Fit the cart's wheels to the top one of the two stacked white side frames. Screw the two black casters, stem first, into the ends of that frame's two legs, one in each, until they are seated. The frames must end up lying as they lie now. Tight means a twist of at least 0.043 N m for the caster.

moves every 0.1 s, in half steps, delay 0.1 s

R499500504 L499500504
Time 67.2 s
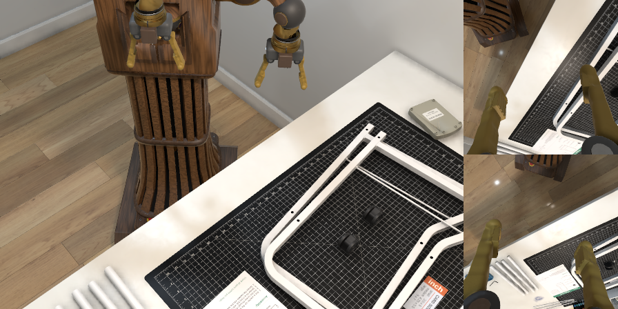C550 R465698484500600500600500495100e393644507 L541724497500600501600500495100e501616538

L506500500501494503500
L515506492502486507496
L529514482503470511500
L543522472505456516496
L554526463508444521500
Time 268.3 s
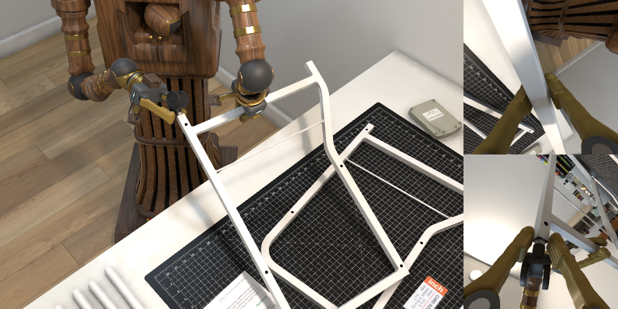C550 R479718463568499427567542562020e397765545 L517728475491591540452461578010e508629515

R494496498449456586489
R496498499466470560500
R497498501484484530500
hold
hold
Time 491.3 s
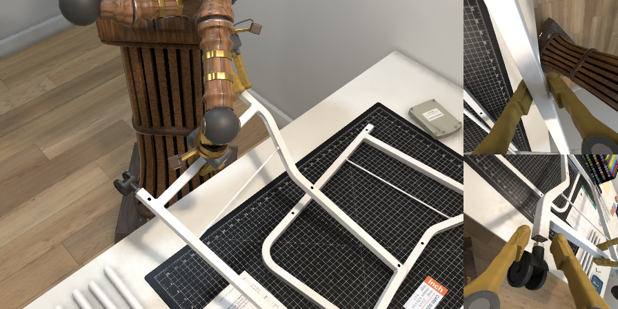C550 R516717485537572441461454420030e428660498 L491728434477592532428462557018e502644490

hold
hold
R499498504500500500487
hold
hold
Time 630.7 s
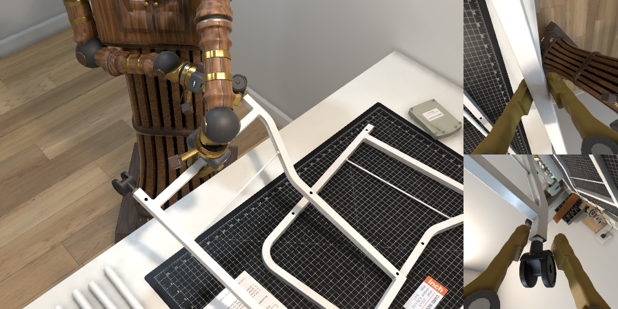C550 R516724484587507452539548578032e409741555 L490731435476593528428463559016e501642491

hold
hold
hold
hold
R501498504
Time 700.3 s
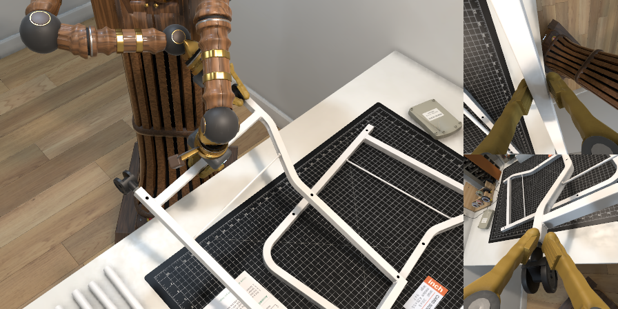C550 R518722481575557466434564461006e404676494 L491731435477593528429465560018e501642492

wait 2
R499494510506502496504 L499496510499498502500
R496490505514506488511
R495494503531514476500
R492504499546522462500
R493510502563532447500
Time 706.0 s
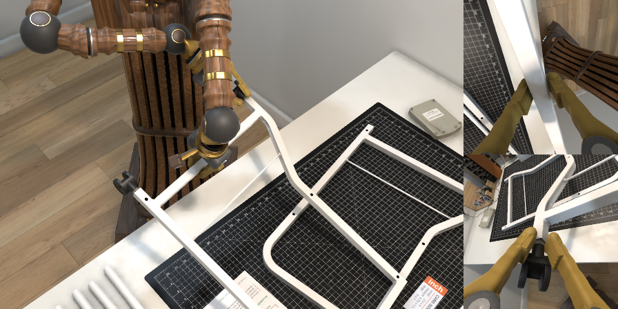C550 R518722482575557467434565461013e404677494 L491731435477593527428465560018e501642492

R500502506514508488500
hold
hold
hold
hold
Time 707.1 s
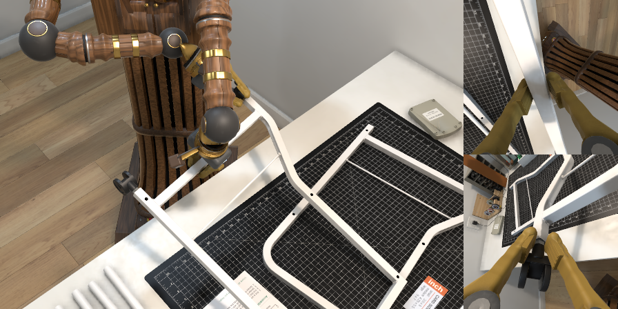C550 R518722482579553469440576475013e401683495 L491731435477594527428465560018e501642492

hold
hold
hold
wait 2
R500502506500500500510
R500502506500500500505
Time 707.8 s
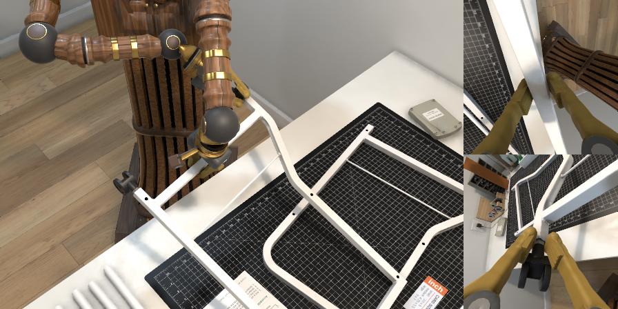C550 R518722482580552469441577477013e400685496 L491731435477593527428465560018e501642492

hold
R501500504
Re497502501
Re494532511
Re495564523
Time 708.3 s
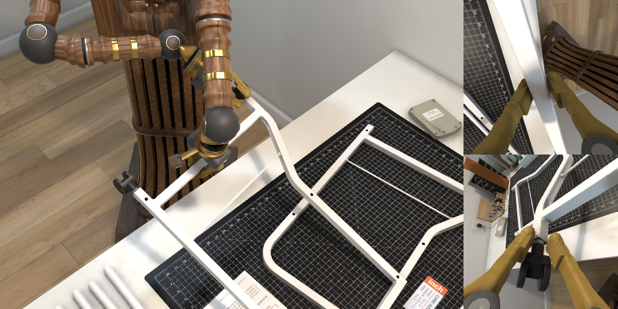C550 R518723482580552469441577477018e400686496 L491731435477593527428465560018e501642492

R500500506e496584532
Re502588540
Re508588547
Re515586551
Re521582557
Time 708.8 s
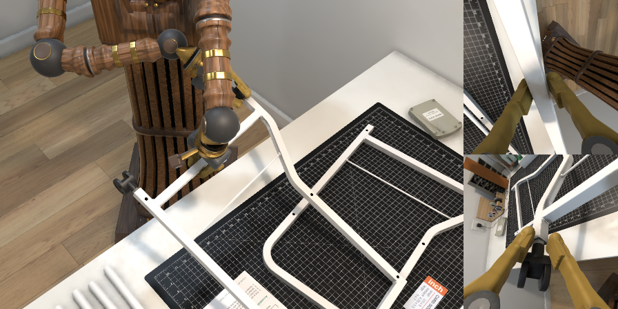C550 R518722482580552469441577477018e401708506 L491731435477593527428465560018e501642492

Re527576559
R499498502e521550545
R497496501497500501500e511520518
R498492499481492519500e511476478
R501490503459484541500
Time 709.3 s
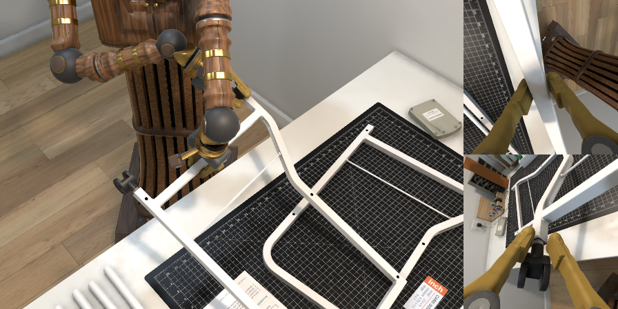C550 R518722482580552469441577477018e405719515 L491731435477593527428465560018e501642492

R506488506443478559500
R510490509434476567500
R509492511432476566500
R508494513430476566500
R508496513431474564500
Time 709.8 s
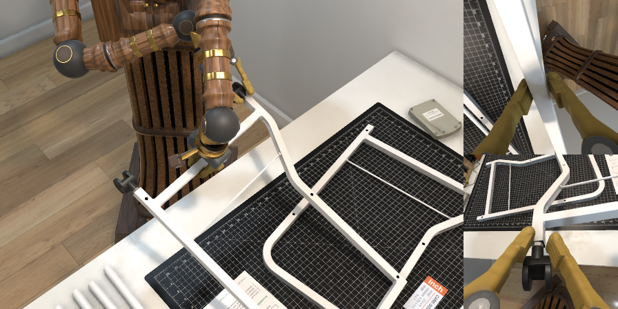C550 R519721482561566456424532443018e414703504 L491731435477593527428465560018e501642492

R508498513430470561500
R508498515430468559500
R506500514433468556500e535456497
R505500510460480533500e515486501
R502500507494496506500e491512501
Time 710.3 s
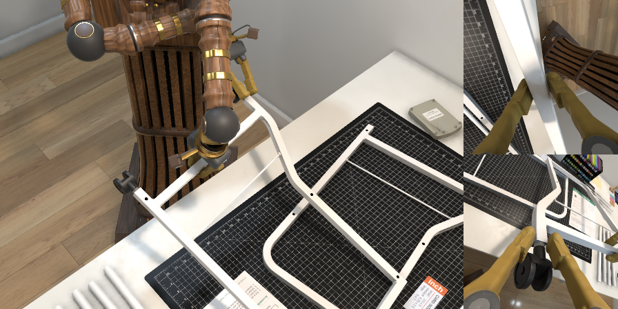C550 R521720484544559432441462429018e427687501 L491731435477593527428465560018e501642492

R497498501511506491500
hold
hold
hold
hold
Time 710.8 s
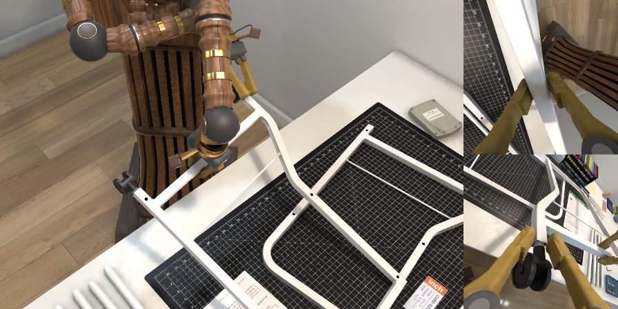C550 R521720484543559432442460429018e427689501 L491731435477593527428465560018e501642492

R499502504494496504508
R497504503488492511500
R493506502486492512500
R493504502489494509500
R493504502494496506500
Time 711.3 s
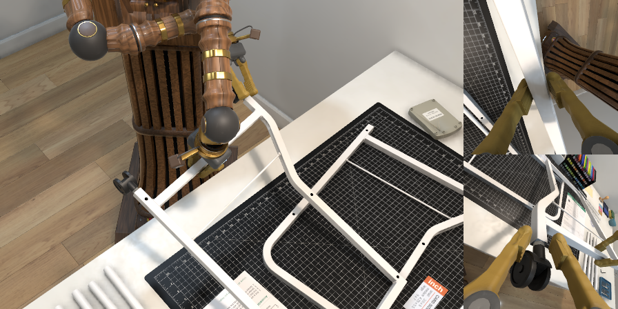C550 R520721484543557430446454429026e427687501 L491731435477593527428465560018e501642492

R497500503497498501500
R501496504505502497500
R504490506511506491491
R505490504514508488500
R503494503514508488500
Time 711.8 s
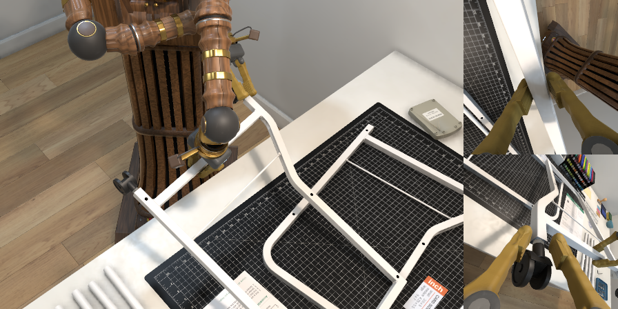C550 R520721484543557430446454429026e426687501 L491731435477593527428465560018e501642492

R499500502509506492500
R499504504
R498504506501500498500
hold
hold
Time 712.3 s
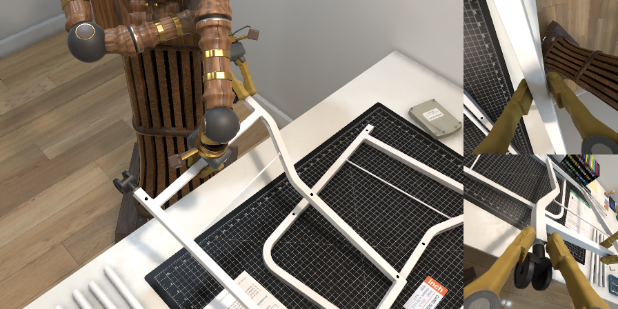C550 R520721484544559432441462429018e426689501 L491731435477593527428465560018e501642492

hold
R499498502
hold
R498500499
R497500501500500500488
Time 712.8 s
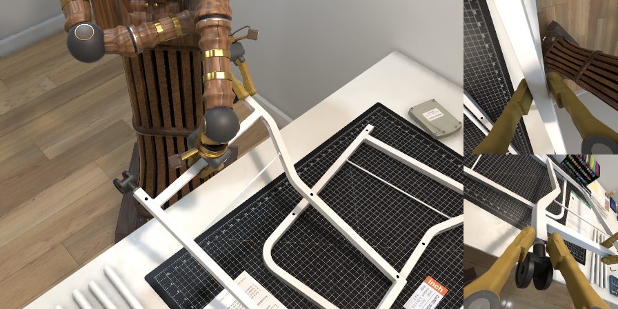C550 R520721484545559433441463428018e425689501 L491731435477593527428465560018e501642492

hold
hold
hold
hold
hold
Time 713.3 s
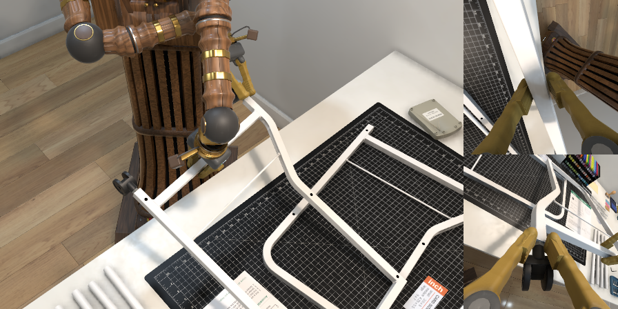C550 R520721484545559433441463428012e425689501 L491731435477593527428465560018e501642492

hold
hold
hold
hold
R499500504499502502510
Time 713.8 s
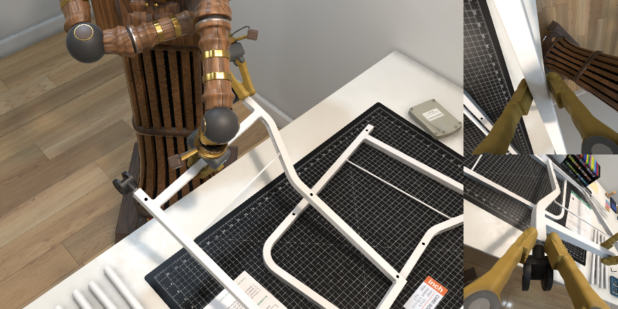C550 R520721484545559433441463428012e425689501 L491731435477593527428465560018e501642492

R499500504499502502506
hold
hold
hold
hold
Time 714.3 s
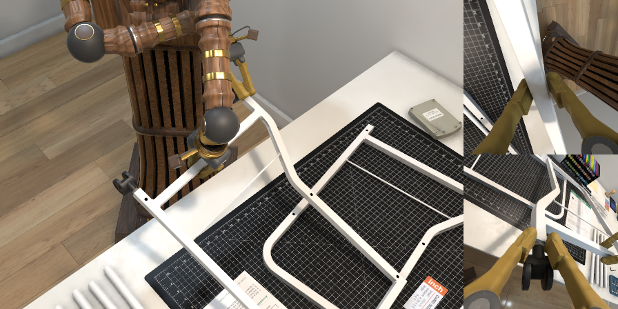C550 R520721484544559433441462428018e425689501 L491731435477593527428465560018e501642492

hold
R501500504
hold
hold
hold
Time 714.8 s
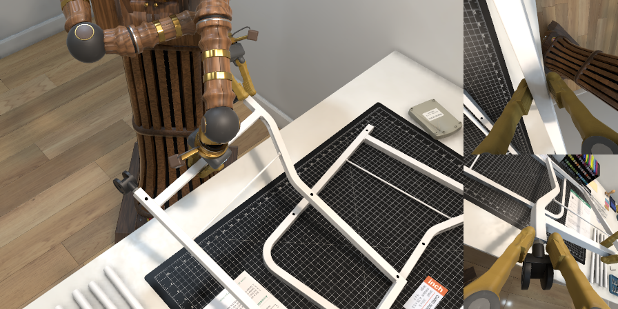C550 R520721484544559432441462429018e425689501 L491731435477593527428465560018e501642492

hold
R499500504500500500488
hold
hold
R499498504
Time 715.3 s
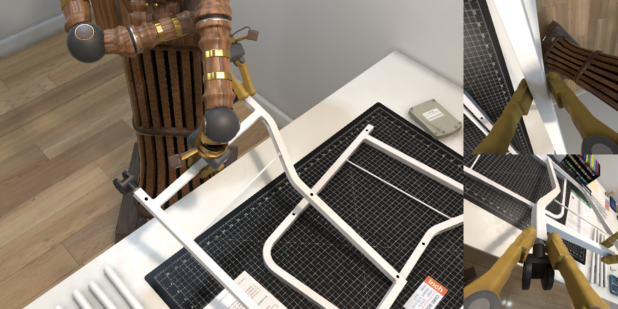C550 R520722484544559433441463428014e425689501 L491731435477593527428465560018e501642492

hold
hold
hold
hold
hold
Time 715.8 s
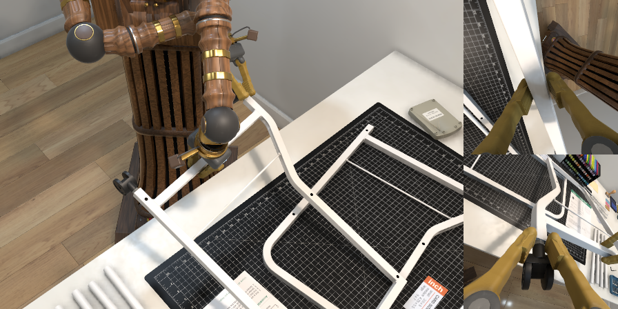C550 R520721484544559433441463428014e425689501 L491731435477593527428465560018e501642492

hold
R499498502509506490500
R497498501520510483500
R497498501518510485500
hold
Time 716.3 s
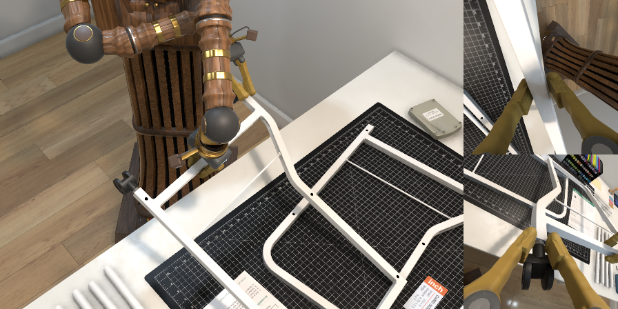C550 R520721484545561435438469428014e424691501 L491731435477593527428465560018e501642492

R499500502503504497500
hold
hold
hold
hold
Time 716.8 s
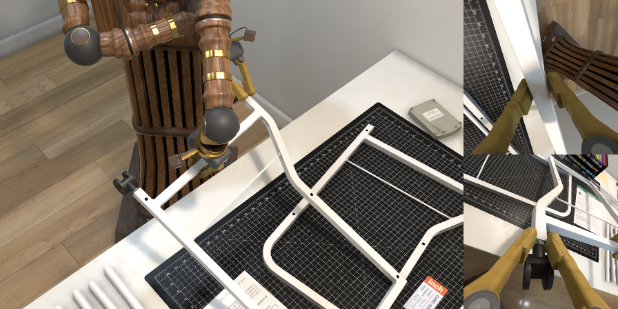C550 R520721484547562437436475428013e423692501 L491731435477593527428465560018e501642492

R499500504500502500510
R499500504500502500504
hold
R501498504
R501498504492498506500
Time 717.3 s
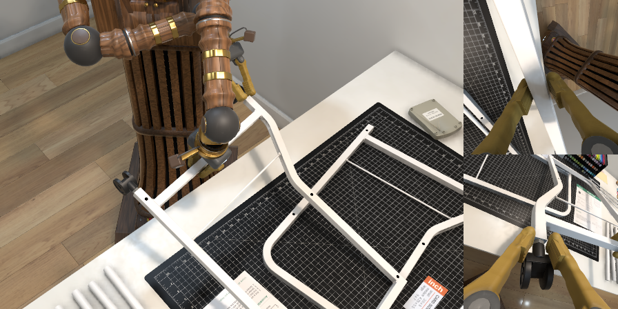C550 R519722483546562437435475428017e423692501 L491731435477593527428465560018e501642492

R501498504483496513500
R500498506481494515500
R500498506486496510500
hold
hold
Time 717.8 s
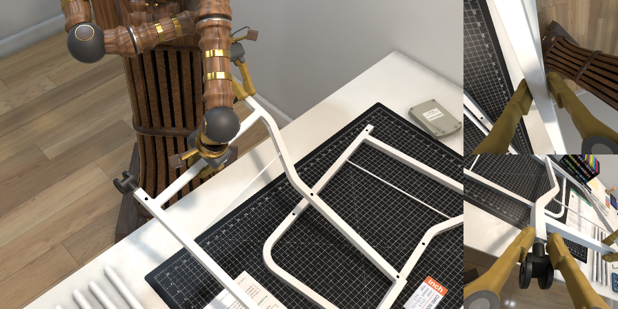C550 R520721484544559432439464429017e425690501 L491731435477593527428465560018e501642492

hold
R501498504
R501496504500500500489
hold
hold
hold
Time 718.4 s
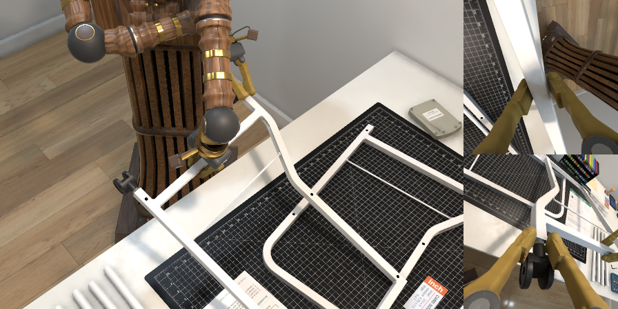C550 R520721484544559432439464429014e426690501 L491731435477593527428465560018e501642492

hold
hold
hold
hold
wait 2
R499498502509506492500
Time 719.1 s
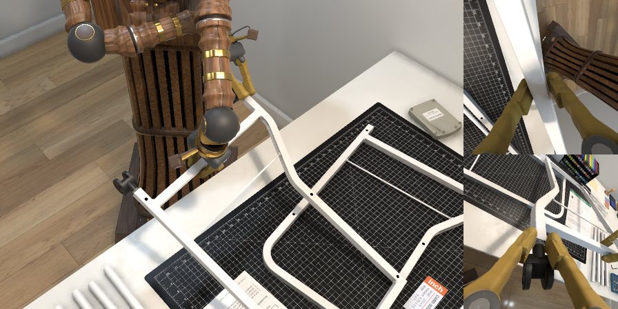C550 R520721484544559432439464429013e425689501 L491731435477593527428465560018e501642492

R497498501517510487500
R497498501517508487500
hold
hold
hold
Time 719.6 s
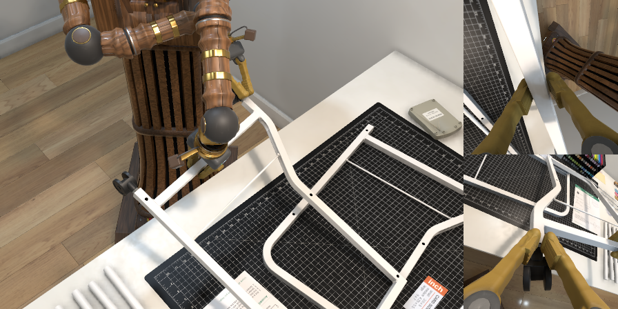C550 R519721483545562436434474429003e424691501 L491731435477594526428465560018e501642492

hold
hold
hold
R501496504497498501509 L499496508500500500500
R503494505494496504515
R504492506489494509500
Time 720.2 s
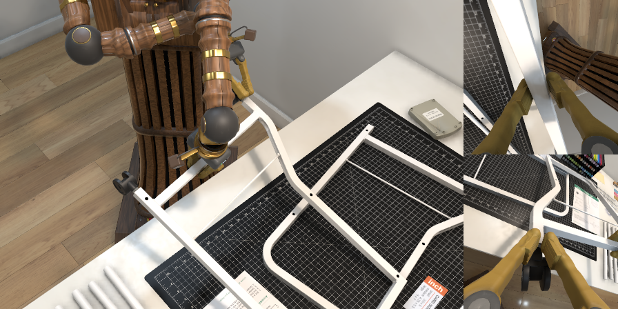C550 R519721483545561435435474429008e424691501 L491731435477594527428465560018e501642492

R504494506488492511500 L499494508
R504496506491494510500
R501498504494498504500
hold
hold
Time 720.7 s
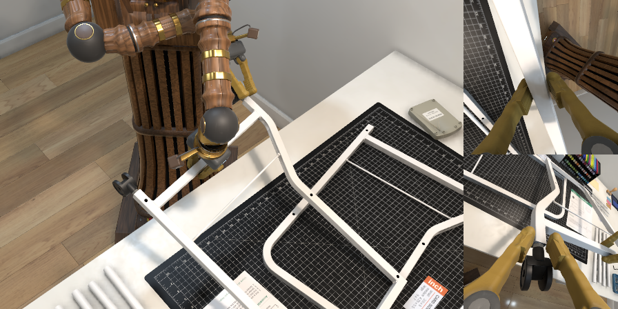C550 R520720484544560433439465429018e425689501 L490731435477594526428465560018e501642492

hold
R497504503503500499500
R495508503
R493510502503500499500
R494508504
hold
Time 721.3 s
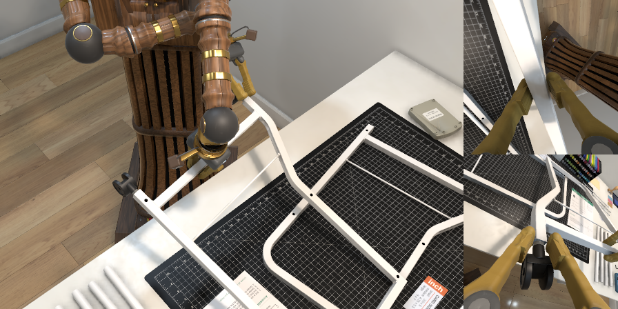C550 R519721483545560434439467428018e424690501 L491731435477594526428465560018e501642492

hold
R499500504
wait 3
R501498504
R501498504500500500491
R501498504500500500491
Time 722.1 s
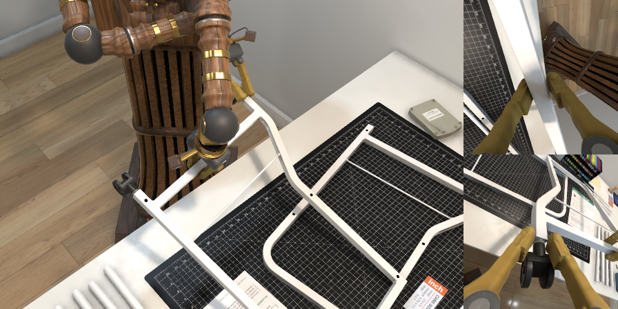C550 R519722484545560434439467428017e424690501 L490732435477594526428465560018e501642492

R501498504500500500492
hold
hold
hold
hold
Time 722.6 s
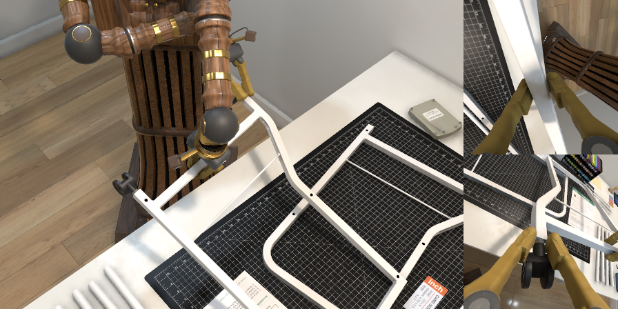C550 R519722483545560434439467428014e424690501 L491731435477594526428465560018e501642492

hold
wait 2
R499498504509504492500
R499498504518510485500
R499498504517508487500
R499498504
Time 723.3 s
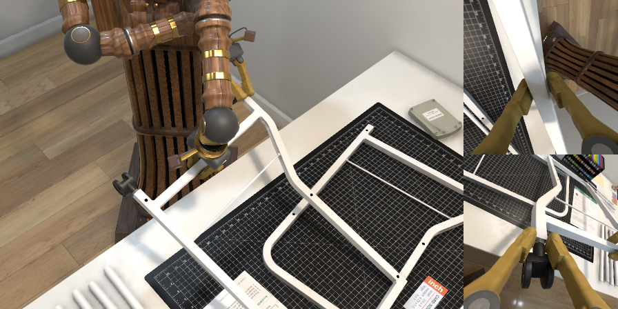C550 R519722483546562436436473428014e423691501 L491731435477594526428465560018e501642492

L501494511499500502500
hold
hold
hold
R499498504506506494500
